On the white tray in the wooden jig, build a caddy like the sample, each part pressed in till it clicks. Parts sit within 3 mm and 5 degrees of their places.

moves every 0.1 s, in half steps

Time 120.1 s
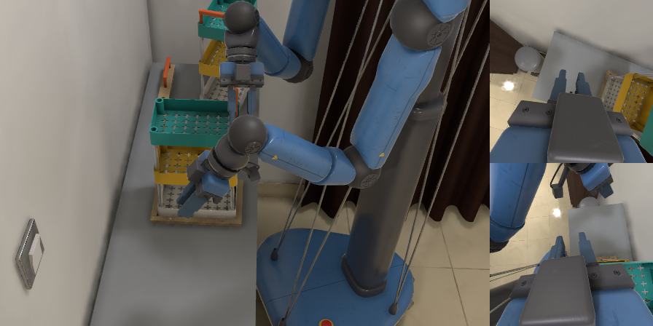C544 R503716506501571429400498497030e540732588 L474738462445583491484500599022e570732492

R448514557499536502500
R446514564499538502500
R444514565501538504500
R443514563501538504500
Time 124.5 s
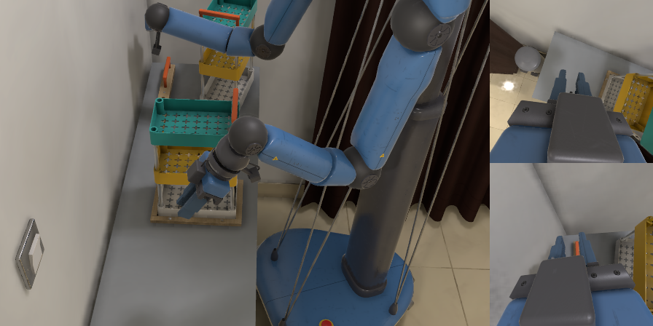C544 R441762677497561579600499505030e520728609 L475738462445583491484500599022e570732492

R504590507501514502500
R501600502
R499604498
R499600498498500501500
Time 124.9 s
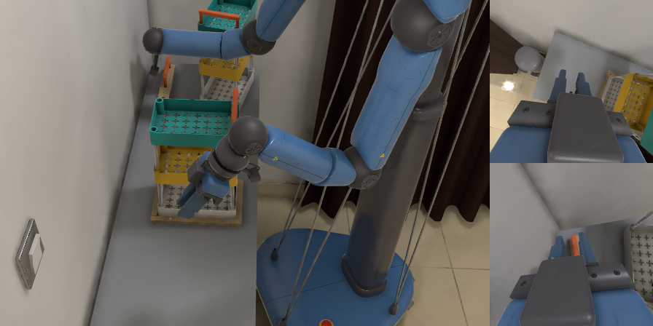C544 R442784678501560580600500498030e514725610 L475738462445583491484500599022e570732492

R501592498
R500576500
R502558499
R501530498
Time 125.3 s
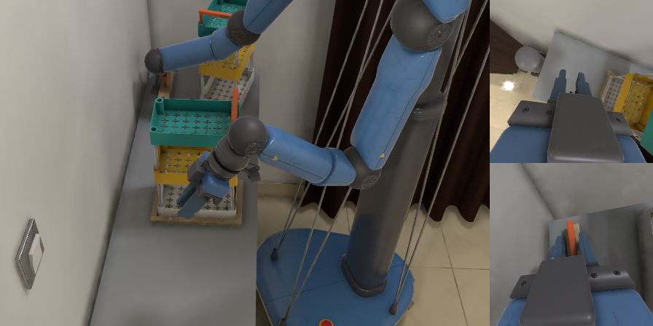C544 R441801678501561579600500498030e504720613 L474738462445583491484500599022e570732492

R501510498
hold
hold
hold
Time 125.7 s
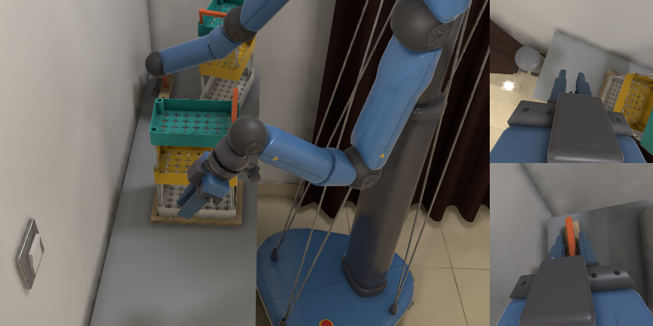C544 R442802678501561579600500498030e503719614 L475738462445583491484500599022e570732492

hold
R500500500500500500470
hold
hold
hold
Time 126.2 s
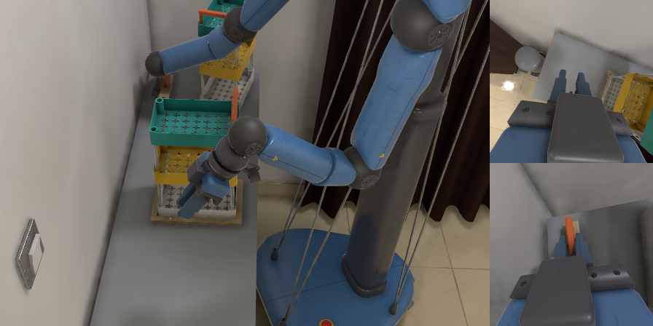C544 R442802678501561579600500498016e503719614 L475738462445583491484500599022e570732492

hold
hold
R501486502
R501462502
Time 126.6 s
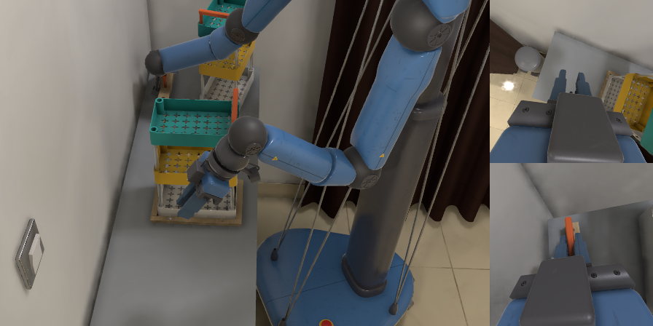C544 R441800678501561579600500498016e504720613 L474738462445583491484500599022e570732492

R502436493
R503416480
R506416457
R506428429
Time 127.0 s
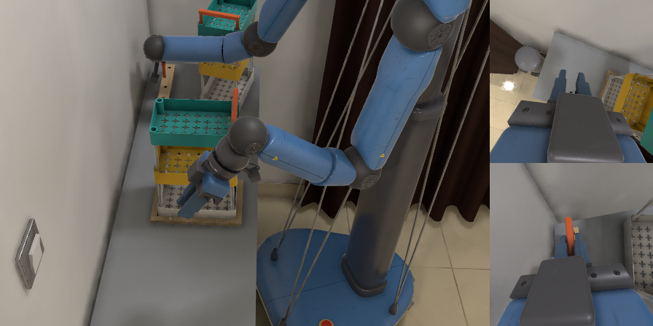C544 R442783671501562579600501499016e516726608 L475738462445583491484500599022e570732492

R506440413
R505446405
R507450402
R507452404
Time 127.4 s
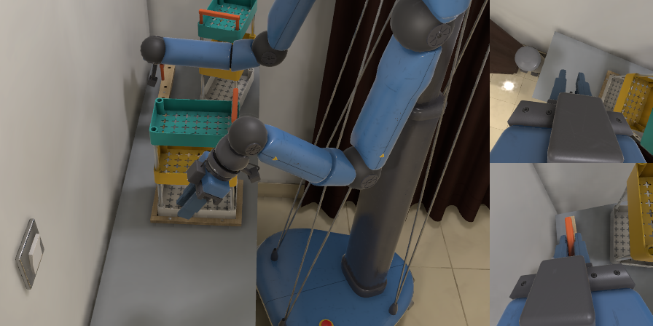C544 R444771651501561579600500499016e523729602 L474738462445583491484500599022e570732492

R505458417499494498500
R500466437499482498500
R498476451500472500500
R495478456500466500500
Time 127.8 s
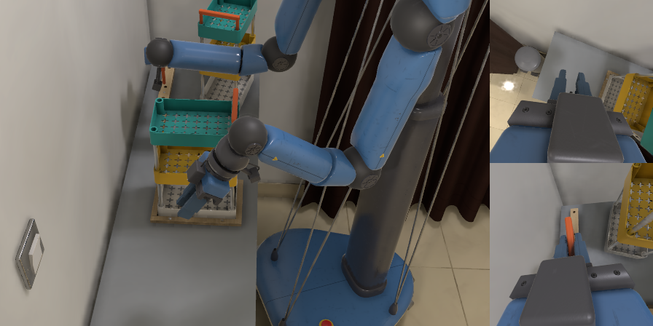C544 R444764637489562578599500514016e529731598 L474738462445583491484500599022e570732492

R495478456502464499500
R496478457502462499500
R496478457500462500500
R495478456500462500500
